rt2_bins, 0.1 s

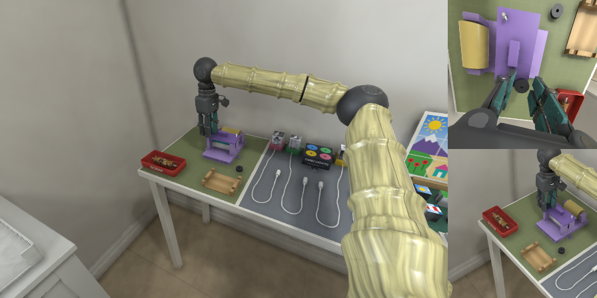R 796 -281 115, 0 0 -100, -52 85 0, 35. Base. Head -25 34. Camera 131 -38 497, 75 -35 -56, -42 -91 0

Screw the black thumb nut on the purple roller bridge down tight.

0 128 128 128 128 128 128 255 128 128 128 128 128
